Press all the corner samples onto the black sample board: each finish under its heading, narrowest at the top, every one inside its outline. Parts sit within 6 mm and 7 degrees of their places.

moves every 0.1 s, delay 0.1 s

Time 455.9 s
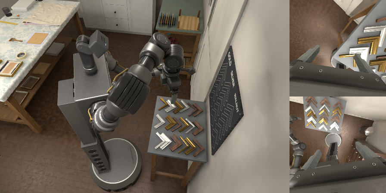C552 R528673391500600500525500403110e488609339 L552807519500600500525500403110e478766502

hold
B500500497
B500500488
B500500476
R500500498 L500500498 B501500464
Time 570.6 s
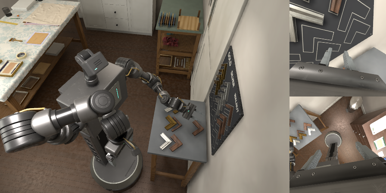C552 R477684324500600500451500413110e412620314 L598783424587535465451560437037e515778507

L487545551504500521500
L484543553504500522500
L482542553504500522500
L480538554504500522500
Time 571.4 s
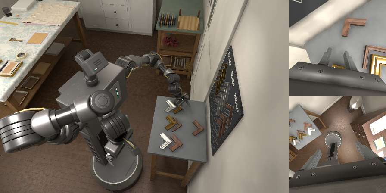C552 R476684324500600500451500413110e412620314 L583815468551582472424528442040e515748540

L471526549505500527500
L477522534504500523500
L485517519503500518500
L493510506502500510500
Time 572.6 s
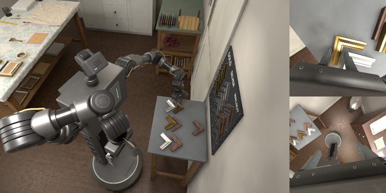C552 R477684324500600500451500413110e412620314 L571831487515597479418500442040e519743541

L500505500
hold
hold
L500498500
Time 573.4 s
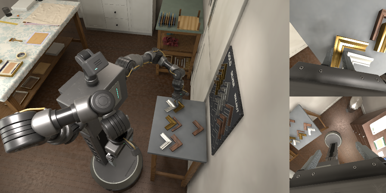C552 R477684324500600500451500413110e412620314 L572825487517596479418502442029e519741542

L527468495495500476500
L537463494494500472500
L542460493494501470500
L543458492494500469500
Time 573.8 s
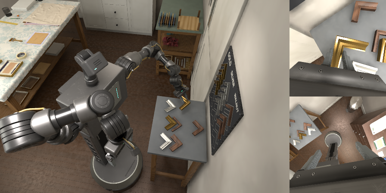C552 R476684324500600500451500413110e412620314 L584812485548583473423526442029e515731549

L540456493494500470500
L537455494495500470500
L534455495495500470500
L531455497494499469500
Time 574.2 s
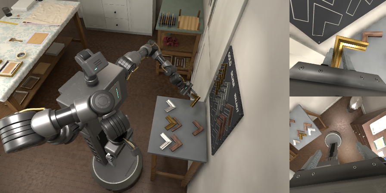C552 R477684324500600500451500413110e412620314 L600794482577554467439551439029e510731551

L527457498494499469500
L524457498495499469500
L520460498495500470500
L517465498495500471500
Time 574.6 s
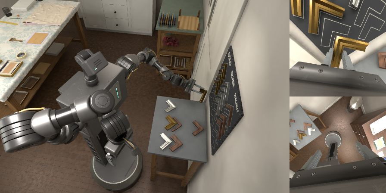C552 R477684324500600500451500413110e412620314 L611776481592515465464567435029e503746548

L514475498495500475500
L511486497496500481500
L507494498498500489500
hold
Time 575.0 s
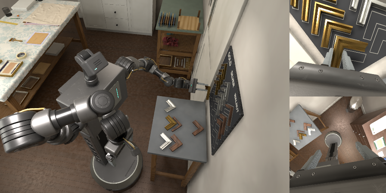C552 R477684324500600500451500413110e412620314 L617767480592483465486570430029e502761539

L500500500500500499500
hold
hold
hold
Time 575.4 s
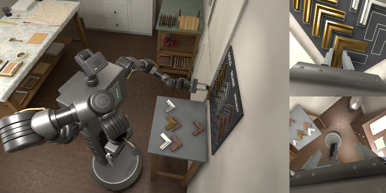C552 R476684324500600500451500413110e412620314 L617767480592481465488571430029e502762537

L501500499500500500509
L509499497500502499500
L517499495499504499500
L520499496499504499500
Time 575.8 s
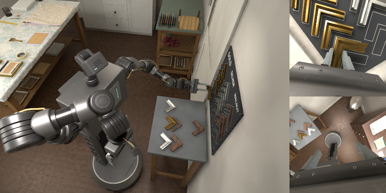C552 R476684324500600500451500413110e412620314 L620766479591480462486570430028e505763535

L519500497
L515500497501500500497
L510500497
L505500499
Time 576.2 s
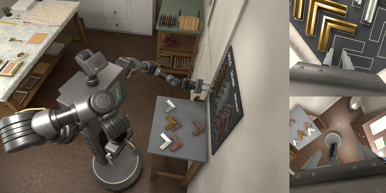C552 R477684324500600500451500413110e412620314 L627767477590480461486571431028e509763532

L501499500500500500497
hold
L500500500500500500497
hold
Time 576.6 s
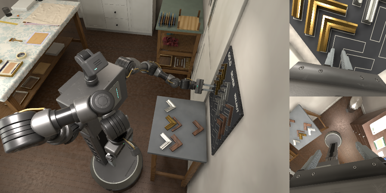C552 R476684324500600500451500413110e412620314 L627766477590480461486571431019e510764531

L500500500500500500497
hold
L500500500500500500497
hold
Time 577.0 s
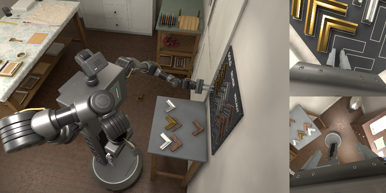C552 R477684324500600500451500413110e412620314 L627767477590480461486571431013e510764531

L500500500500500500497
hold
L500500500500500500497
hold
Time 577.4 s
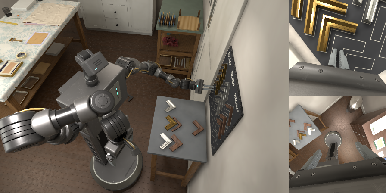C552 R477684324500600500451500413110e412620314 L627767477590480461486571431003e510764531

L499499500500500500497
L495499501
L485500503
L473501502500500500510
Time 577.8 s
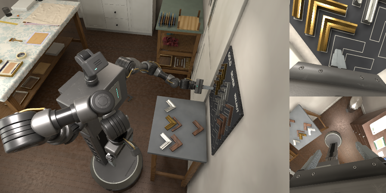C552 R477684324500600500451500413110e412620314 L626767478590480461486571431000e509764531

L462502498
L454503489501500499520
L448507475502501498500
L448510464506504495510
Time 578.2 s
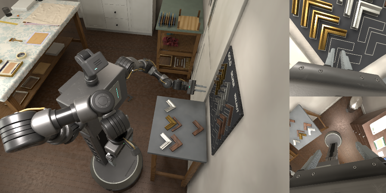C552 R476684324500600500451500413110e412620314 L610768475590480461486572432020e500763537

L450511456513507490500
L456511455518510486510
L461511456520511485500
L466511459521512485510
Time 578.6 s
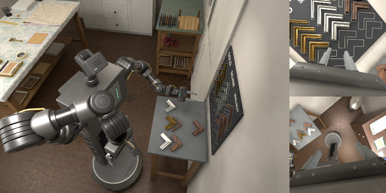C552 R476684324500600500451500413110e412620314 L590772458582477448491585448040e492767537

L469510461522512484500
L471510463522512484504e515490503
L473510463522512484500
L474511464521512485500
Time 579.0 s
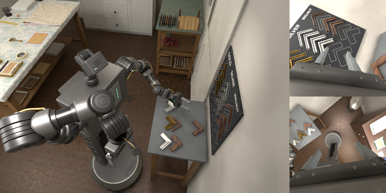C552 R476684324500600500451500413110e412620314 L577776442567480429505597477055e495765538

L475511465521511485500
L475511466522511485500
L476511466522512485500
L477512467522512485500
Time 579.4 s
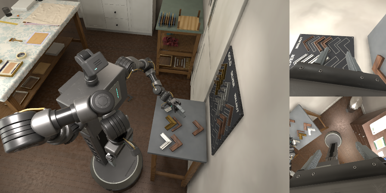C552 R477684324500600500451500413110e412620314 L567781427551491415525597505055e502762538

L478512467522512485500
L478512467522512485500
L478512467521512485500
L478513468521511485500
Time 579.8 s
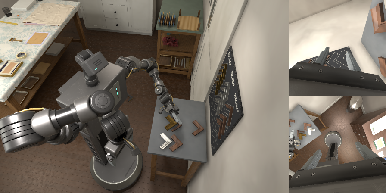C552 R477684324500600500451500413110e412620314 L558786413536510407548584527055e510760535

L479513468522511485500
L479513467522512485500
L480513467521512485500
L479514465521511485500
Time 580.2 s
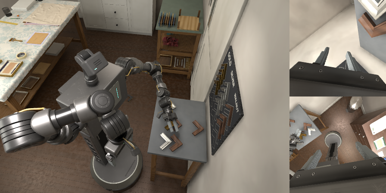C552 R476684324500600500451500413110e412620314 L549792400526531409569560540055e518761527

L479514465522511485500
L479514464522511485500
L478515461522512485500
L477517457521511485500
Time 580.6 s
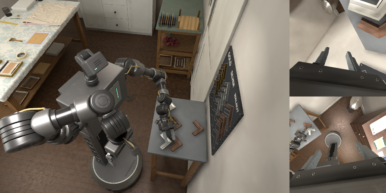C552 R477684324500600500451500413110e412620314 L540798385521553418586530542055e527766510

L476518453521510486500
L474519448518509488500
L475519443512506492500
L477519447506503497500
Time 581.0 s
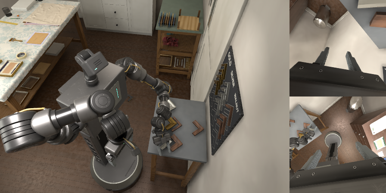C552 R477684324500600500451500413110e412620314 L531805365522569431594503533055e534770480

L483515458502501499500
L489510473
L496505488
hold
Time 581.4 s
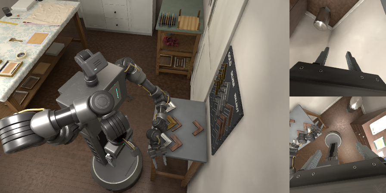C552 R476684324500600500451500413110e412620314 L524811349523571433595499532055e530774460

hold
hold
hold
L499500500 B500500503
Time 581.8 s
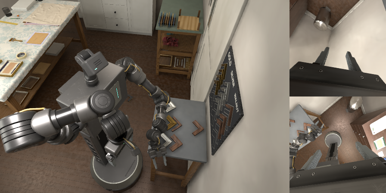C552 R477684324500600500451500413110e412620314 L524811349523571433595500532055e530774459

B500500508
B500500514
B500500520
L501500501 B500500526
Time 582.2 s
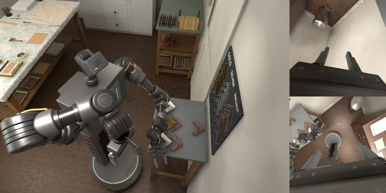C552 R479684326500600500453500412110e415620314 L526811352524571434594500535055e529774462

R501500501 B500500532
L501500501 B500500538
B500500543
B500500547
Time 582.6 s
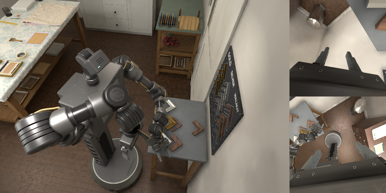C552 R489684332500600500463500407110e425620314 L533811363531571437590500544055e525774472

B500500552
L500500501 B500500557
B500500562
L500500501500499500500 B500500565
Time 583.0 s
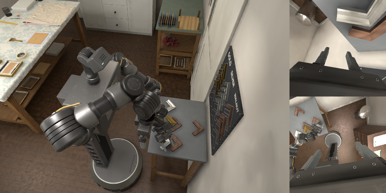C552 R503684345500600500478500402110e442620316 L542811383541571443581500558055e516774488

B500500569
R500499501 B500500572
B500500575
R500500501 B500500579
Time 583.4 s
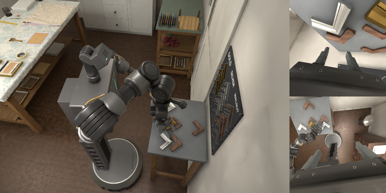C552 R518684365500600500499500400110e464620323 L548811410553571453566500575055e500774506

B500500581
B500500582
L499499501 B500500584
B500500584
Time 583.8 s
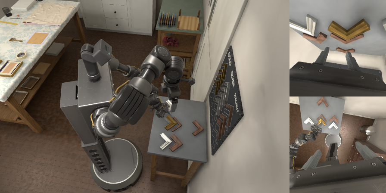C552 R530684391500600500524500403110e488620337 L547811442563571468546500589055e478774523

B500500584
B500500585
B500500585
B500500585
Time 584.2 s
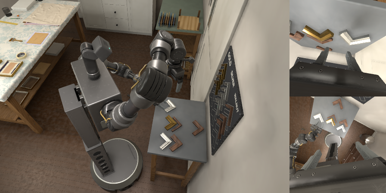C552 R534684420500600500548500412110e507620357 L538811474569571485522500598055e450774535

L500500500 B500500582
B500500580
B500500579
B500500577
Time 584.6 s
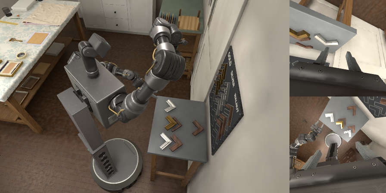C552 R532684449500600500569500427110e521620381 L522811502571571502497500600055e421774539

B500500573
B500500570
B500500567
B500500563
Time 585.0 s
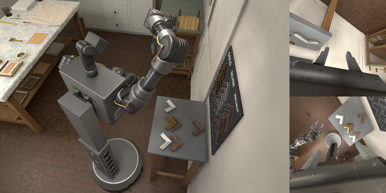C552 R523684473500600500583500444110e528620405 L502811522568571518475500597055e395774536

L500500499 B500500558
B500500554
B500500549
B500500544
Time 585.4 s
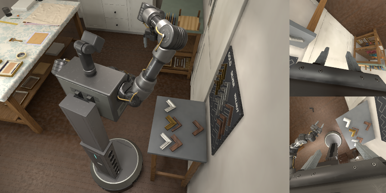C552 R513684490500600500591500459110e530620425 L483811535564571529458500591055e375774530

R500500499 B500500538
B500500533
B500500528
R501499499 L501500499 B500500521
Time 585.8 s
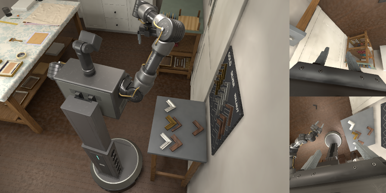C552 R505684500500600500595500470110e529620438 L470811541560571536448500586055e363774524

B500500515
R501500499 L502499499500501500500 B500500510
L501499500
B505500503
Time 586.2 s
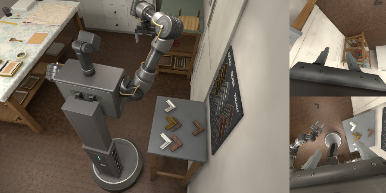C552 R502684503500600500597500474110e528620444 L466811543559571539445500584055e358774521

B513501505
B523501510
B532501513
B541501516
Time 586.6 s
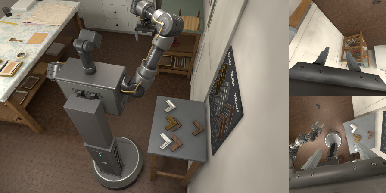C552 R502683511500600501597500476110e529620451 L465810550558571540443500582055e357774525

B547501519
B554501523
B560502526
B564502528
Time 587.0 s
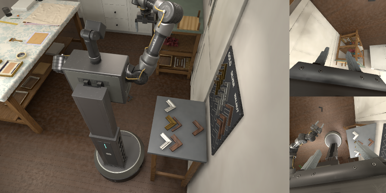C552 R501684538500600500598500483110e532620477 L461811575555571544438500579055e356774540

B567502529
B567502529
B569502530
B568502529
